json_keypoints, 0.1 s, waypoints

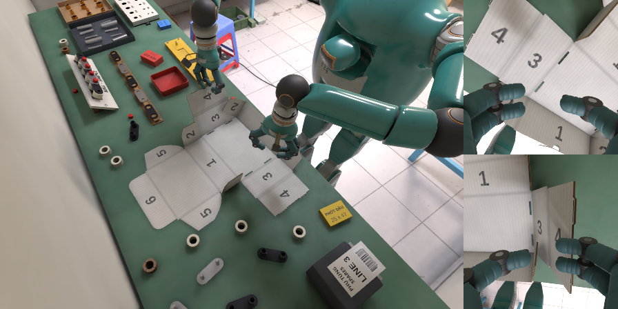R 524 -180 147, 7 14 -99, 6 -99 -13, 25, tips 0 -19 128, 12 23 131, -12 23 130. L 496 106 113, 5 -7 -100, 62 -78 9, 36, tips 0 29 129, 12 -24 131, -12 -24 130. Base. Camera 842 424 751, -32 -48 -82, -83 56 -1
{"right": {"points": [515.1, -195.9, 265.1, 522.6, -157.4, 149.6, 525.3, -201.7, 143.6], "thumb": [0.0, -18.6, 128.1], "index": [11.5, 23.3, 130.6], "middle": [-11.5, 23.3, 130.4]}, "left": {"points": [490.4, 114.3, 232.2, 513.5, 84.0, 115.0, 478.6, 127.4, 110.2], "thumb": [0.0, 28.9, 129.0], "index": [11.5, -24.0, 130.7], "middle": [-11.5, -23.9, 130.5]}, "base": [0.0, 0.0, 0.000]}

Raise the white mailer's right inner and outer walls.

{"right": {"points": [506.1, -134.9, 270.4, 520.3, -87.4, 152.6, 525.3, -175.2, 150.6], "thumb": [0.0, -42.6, 143.1], "index": [11.5, 46.3, 145.6], "middle": [-11.5, 49.3, 146.4]}, "left": {"points": [456.8, 133.1, 232.7, 492.1, 107.5, 117.3, 446.3, 140.5, 110.0], "thumb": [0.0, 34.0, 132.0], "index": [11.5, -23.3, 130.5], "middle": [-11.5, -22.7, 130.2]}, "base": [-0.2, -0.1, 0.000]}
